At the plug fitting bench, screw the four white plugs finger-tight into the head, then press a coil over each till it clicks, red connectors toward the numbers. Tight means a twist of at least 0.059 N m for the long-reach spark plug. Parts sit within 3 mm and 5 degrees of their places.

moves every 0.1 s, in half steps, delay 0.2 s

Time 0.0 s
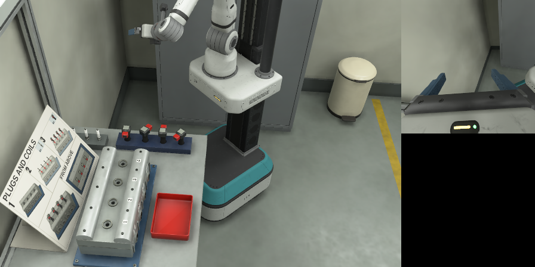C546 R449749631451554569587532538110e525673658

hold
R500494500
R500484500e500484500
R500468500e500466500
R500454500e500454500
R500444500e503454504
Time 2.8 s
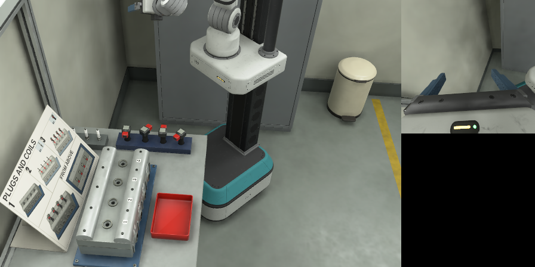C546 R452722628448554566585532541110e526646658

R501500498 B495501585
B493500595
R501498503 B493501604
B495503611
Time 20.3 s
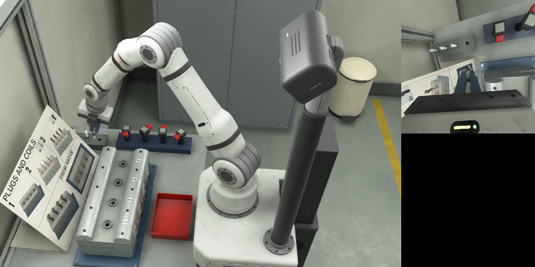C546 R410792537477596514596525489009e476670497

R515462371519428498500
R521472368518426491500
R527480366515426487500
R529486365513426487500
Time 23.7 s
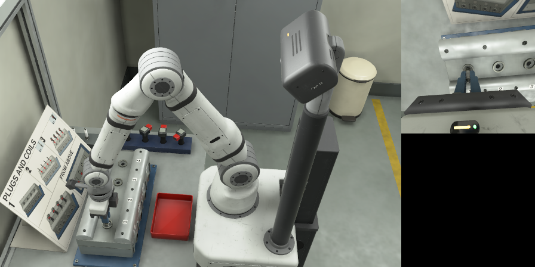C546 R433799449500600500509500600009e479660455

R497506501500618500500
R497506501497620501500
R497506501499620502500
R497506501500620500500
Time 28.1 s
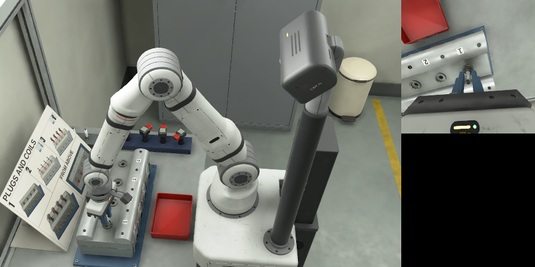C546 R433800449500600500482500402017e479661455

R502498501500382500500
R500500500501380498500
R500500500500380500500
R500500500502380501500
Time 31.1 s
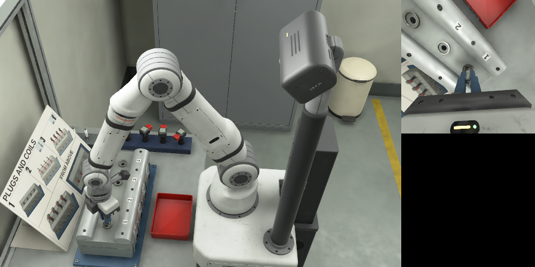C546 R433800449500600500563500422009e479661455

R502500501500620500500
R503500499500620500500
R503500499500620500500
R503500499499618502500
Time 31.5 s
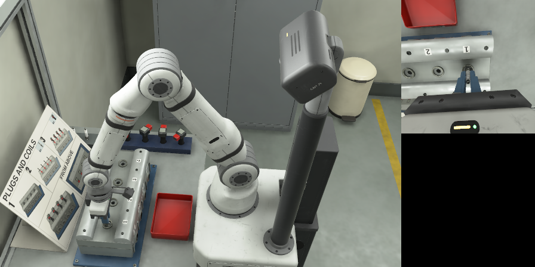C546 R433800449500600500485500401009e479661455

R503500499499618502500
R503500499500620500500
R503500499500620500500
R503500499500620500500
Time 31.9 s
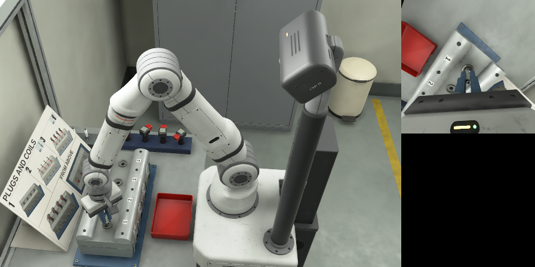C546 R433800449500600500417500444009e479661455

R503500499499620502500
R503500499499620502500
R503500499500620500500
R503500499500620500500
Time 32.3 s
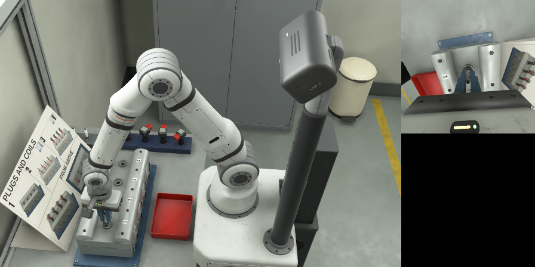C546 R433800449500600500403500525009e479661455

R503500499499612502514
R502500501499572502508
R502500501500522500500
R500500500500458500500
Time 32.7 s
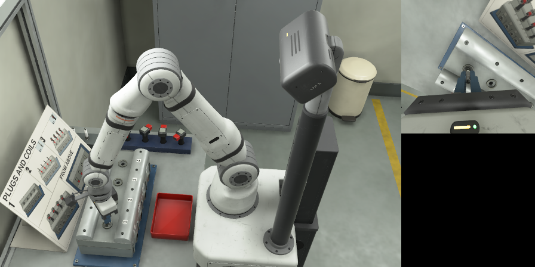C546 R433800449500600500452500588009e479661455

R498500499500410500500
R500500500500386500500
R500498500500380500500
R500500500500380500500
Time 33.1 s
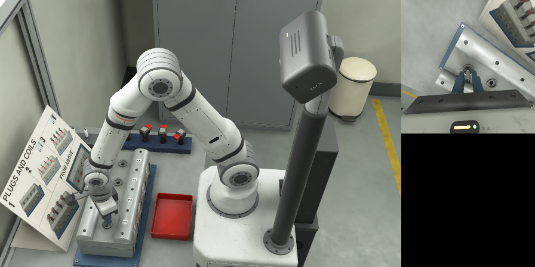C546 R433800449500600500437500578017e479661455

R500500500500380500500
R500500500500382500500
R500498500500382500500
R500498500500380500500
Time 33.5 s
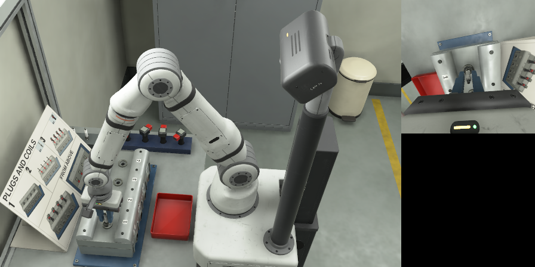C546 R433800449500600500400500506017e479661455

R500500500502380501500
R500500500502380501500
R500500500500382500500
R500500500500382500500
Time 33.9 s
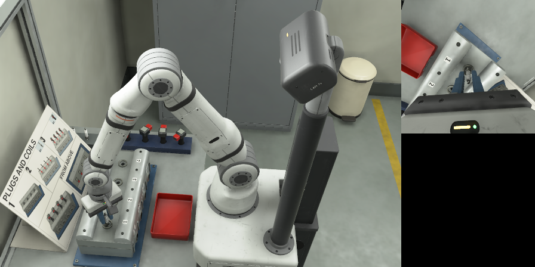C546 R433800449500600500428500430017e479661455

R500500500500380500500
R502500501502380501500
R502500501503380499500
R500500500501382498500
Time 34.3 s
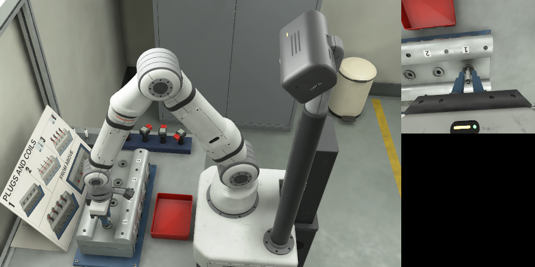C546 R433800449500600500503500400017e479661455

R500500500500380500500
R500500500500380500500
R500498500502380501500
R500498500502382501500
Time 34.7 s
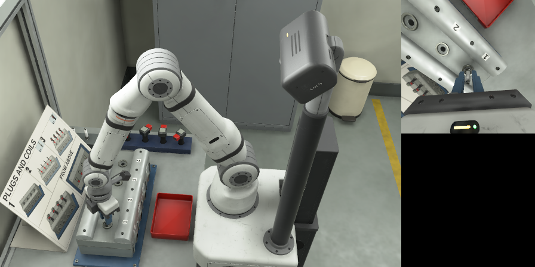C546 R433800449500600500576500435017e479661455

R500500500500382500500
R500500500500382500500
R500500500500380500500
R500500500500380500500
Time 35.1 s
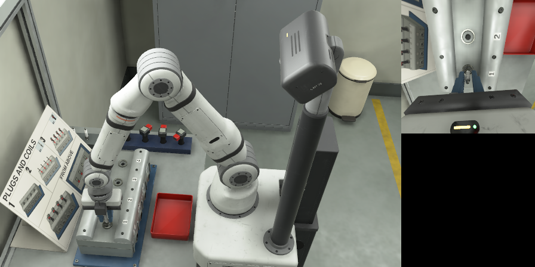C546 R433800449500600500599500512017e479661455

R502500501500388500483
R500500500500426500500
R500500500502468501500
hold
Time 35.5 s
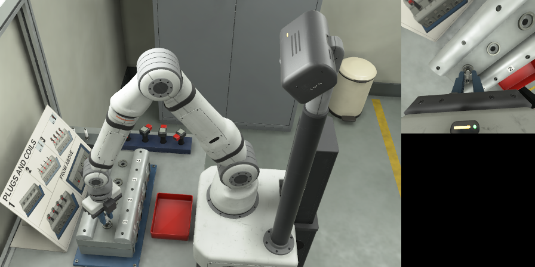C546 R433800449500600500559500581017e479661455

R502500501500500500500
hold
hold
hold
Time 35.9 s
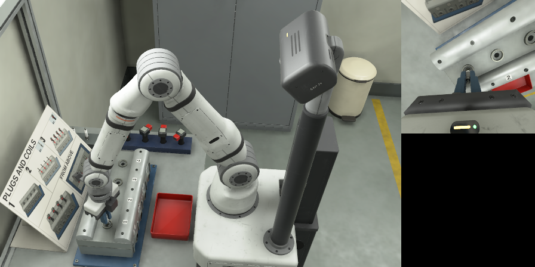C546 R433800449500600500547500588009e479661455

hold
R502500501500546500500
R502500501500592500500
R502500501500618500500
R502500501500620500500
R502500501499622502500
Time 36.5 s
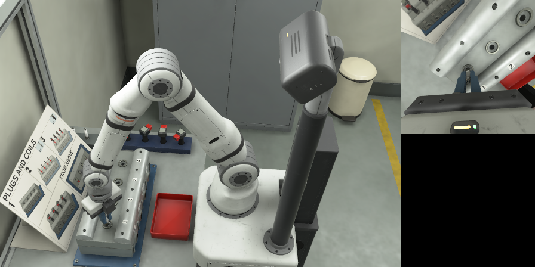C546 R433800449500600500577500563009e479661455

R502500501499622502500
R502500501499622502500
R502500501499620502500
R502500501499620502500
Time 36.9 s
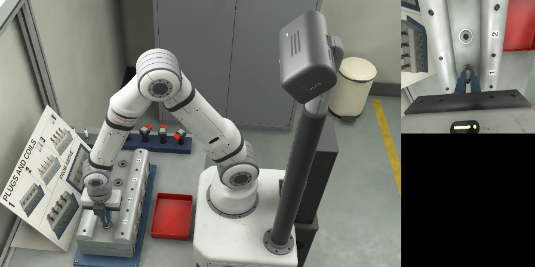C546 R433800448500600501599500485009e479661455

R502500501499622502500
R502500501499622502500
R502500501499622502500
R502500501499620502500
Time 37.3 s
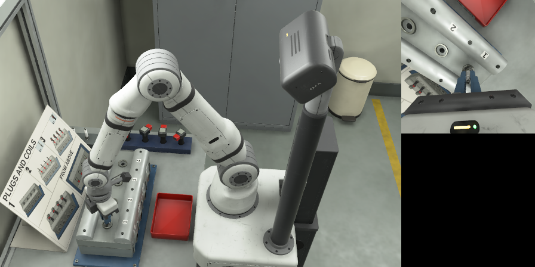C546 R433800449501600500555500417009e479661455

R503500499499620502500
R503500499499622502500
R503500499500622500500
R503500499500622500500
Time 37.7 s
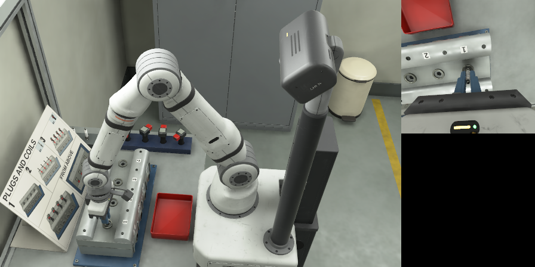C546 R433800449501600500476500403009e478661455

R503500499500622500500
R503500499500622500500
R503500499500620500500
R503500499500620500500
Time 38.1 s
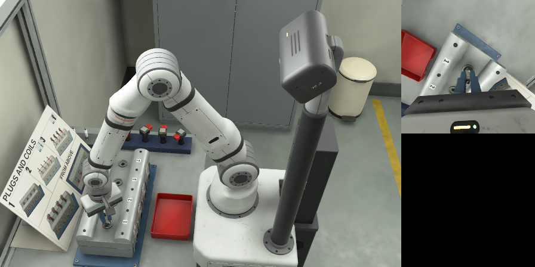C546 R433800449501600500412500453009e478661455

R503500499500622500500
R503500499500622500500
R503500499500622500500
R503500499500620500500
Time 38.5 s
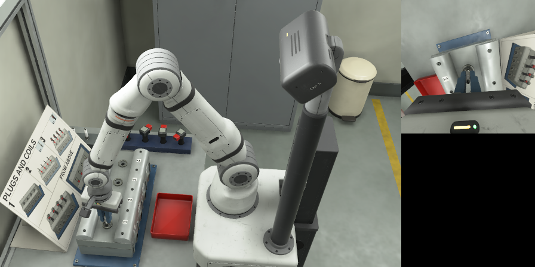C546 R433800449500600500406500534009e478661455

R503500499500614500514
R503500499500574500508
R500500500500522500500
R500500500500460500500
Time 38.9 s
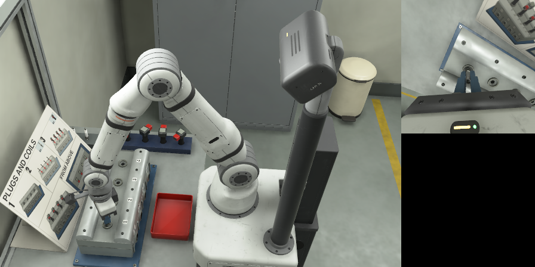C546 R433800449500600500458500591009e479661455

R500500500500412500500
R500498500500386500500
R500498500500380500500
R500500500500380500500
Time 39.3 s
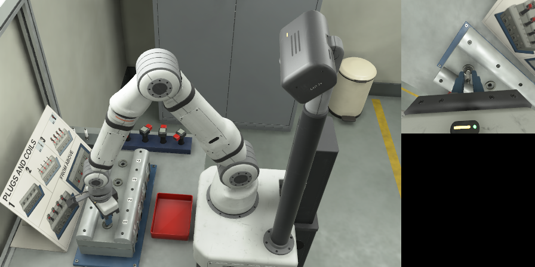C546 R433801449500600500430500571017e478661455

R500500500500382500500
R500500500500382500500
R500498500500380500500
R500500500500380500500
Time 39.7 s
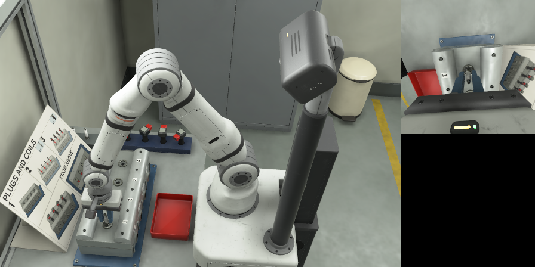C546 R433800449500600500400500496017e478661455

R500500500500380500500
R500500500500382500500
R500500500502382501500
R500500500502380501500
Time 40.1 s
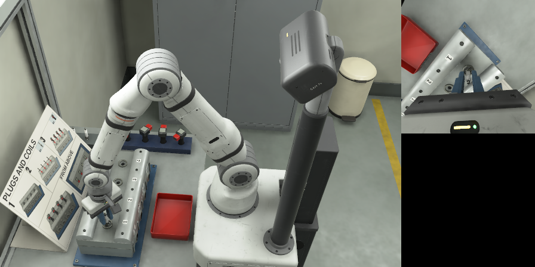C546 R433800449500600500436500423017e478661455

R500500500500380500500
R500498500500380500500
R500500500500382500500
R502500501502382501500
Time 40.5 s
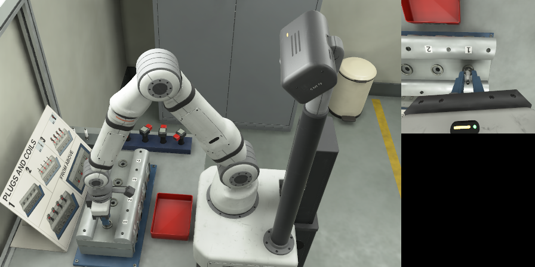C546 R433801449500600500513500401017e478661455

R502500501502380501500
R500498500500380500500
R500500500501380498500
R500500500503382499500
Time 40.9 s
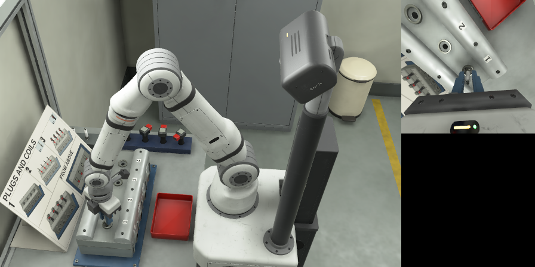C546 R433800449500600500582500443017e479661455

R500500500502382501500
R500498500500380500500
R500500500500380500500
R500500500500380500500
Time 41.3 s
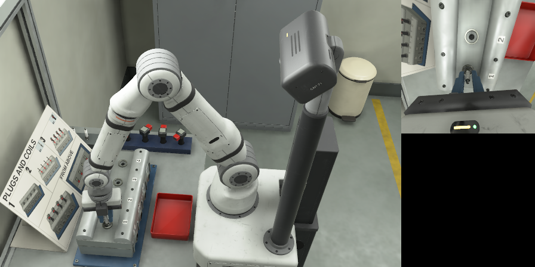C546 R433800449500600500598500522017e479661455

R500500500500388500483
R500500500500426500500
R500500500500468500500
hold
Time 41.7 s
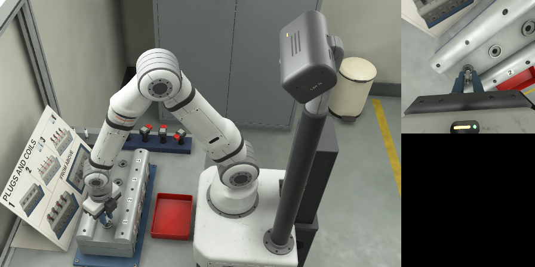C546 R433800449500600500552500585014e479661455

hold
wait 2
R502500501500546500500
R502500501500592500500
R502500501500618500500
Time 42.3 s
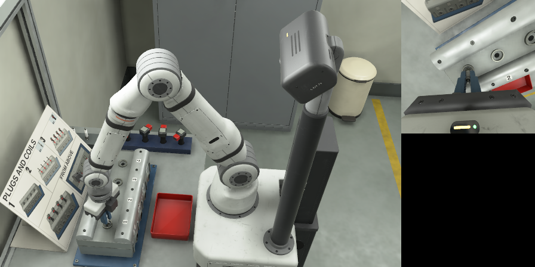C546 R433800449500600500547500588009e479661455

R502500501500620500500
R502500501500620500500
R502500501499620502500
R502500501499620502500
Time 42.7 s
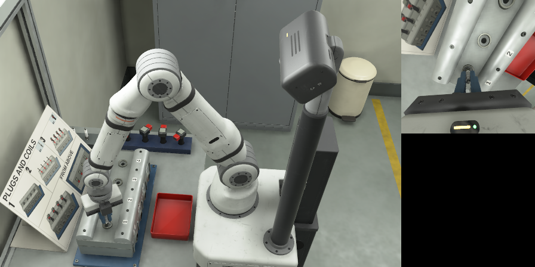C546 R433800448500600500593500536009e479661455

R502500501499620502500
R502500501499620502500
R502500501499620502500
R502500501499620502500
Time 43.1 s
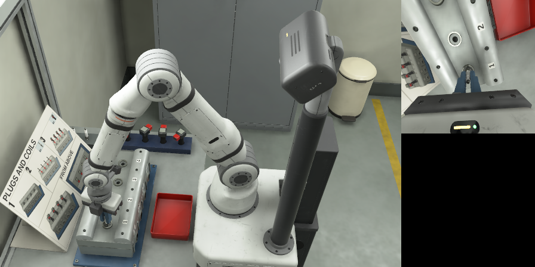C546 R433801448500600500589500455009e478661455

R502500501499620502500
R502500501499622502500
R503500499499622502500
R503500499500620500500
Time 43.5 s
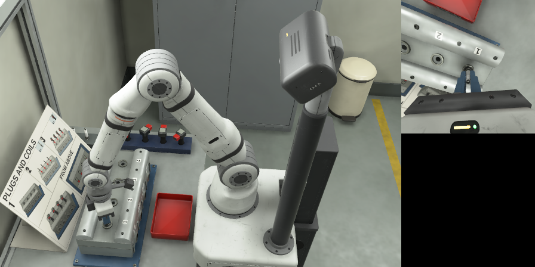C546 R433801449501600500527500404009e478661455

R503500499500620500500
R503500499500620500500
R503500499500620500500
R503500499500620500500
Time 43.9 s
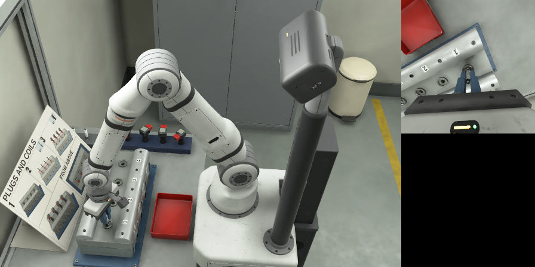C546 R433801449500600500447500415009e478661455

R503500499500620500500
R503500499500620500500
R503500499499620502500
R503500499499620502500
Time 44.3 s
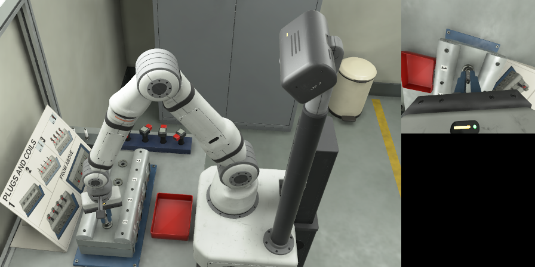C546 R433801449500600500402500483009e478661455

R503500499500620500500
R503500499500620500500
R501500498499614502515
R501500498499574502508
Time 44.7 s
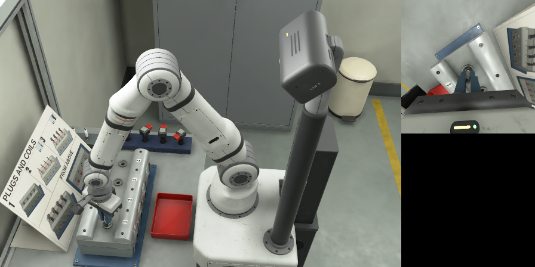C546 R433801449500600500421500561009e478661455

R500500500500522500500
R500500500500458500500
R500500500500410500500
R500500500500386500500
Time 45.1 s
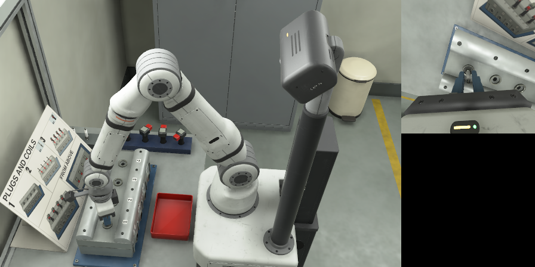C546 R433801449500600500462500592017e478661455

R500500500500382500500
R500500500500380500500
R500498500500380500500
R502498501500380500500
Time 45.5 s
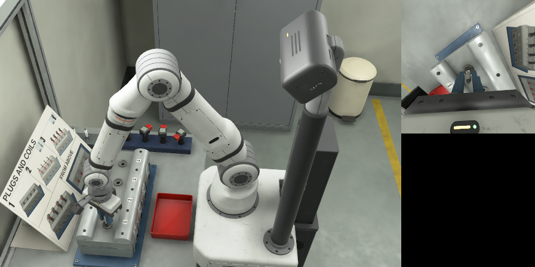C546 R433801449500600500411500546017e478661455

R500500500500382500500
R500500500502382501500
R500500500502380501500
R500500500500380500500
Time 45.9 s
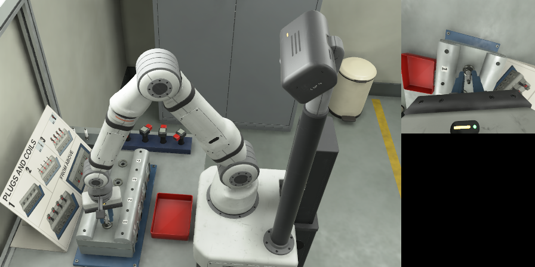C546 R433801449500600500406500465017e478661455

R500500500500380500500
R500500500500382500500
R502498501500382500500
R502500501503380499500
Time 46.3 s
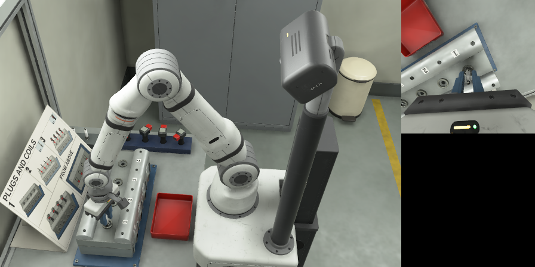C546 R433801449500600500463500407017e478661455

R500500500502380501500
R498500499500380500500
R500498500500382500500
R502500501502382501500
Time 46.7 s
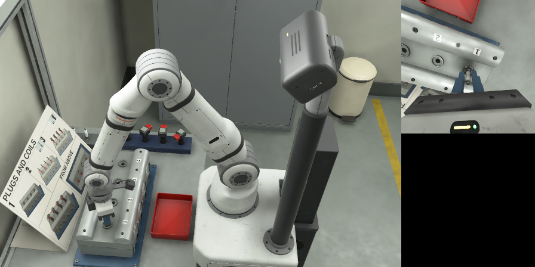C546 R433801449500600500543500410017e478661455

R500500500502380501500
R500500500501380498500
R500500500501380498500
R500500500500382500500
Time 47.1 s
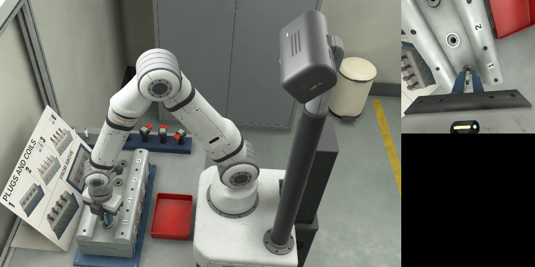C546 R433801449500600500596501471017e478661455

R500498500499382502500
R500498500500380500500
R500500500502388501483
R500500500502426501500
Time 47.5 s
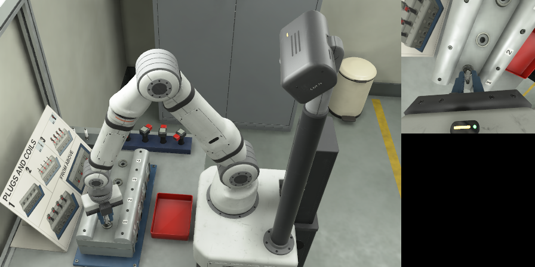C546 R433801449500600500586500551017e478661455

R500500500500468500500
hold
hold
hold
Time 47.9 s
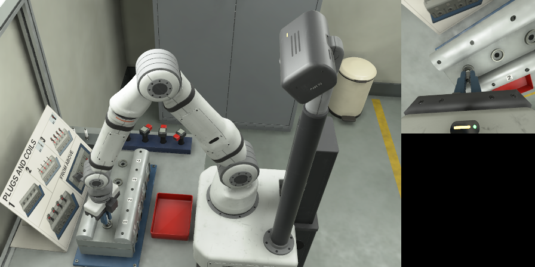C546 R433801449500600500547500588009e478661455

hold
hold
R502500501500546500500
R502500501500592500500
R502500501500618500500
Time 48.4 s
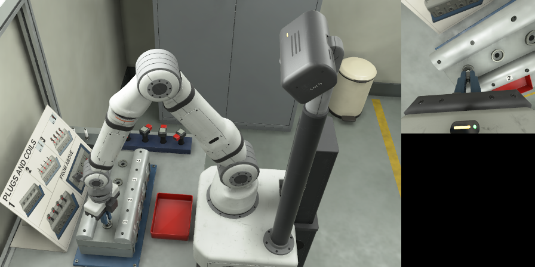C546 R433801449500600500548500587009e478661455

R502500501498620499500
R502500501499620502500
R502500501499620502500
R502500501500620500500
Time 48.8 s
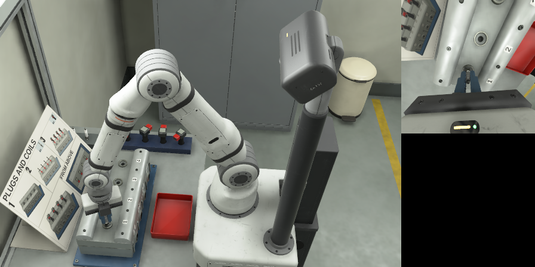C546 R433801448500600500597500526009e478661455

R502500501498620499500
R502500501499620502500
R502500501499620502500
R502500501499620502500
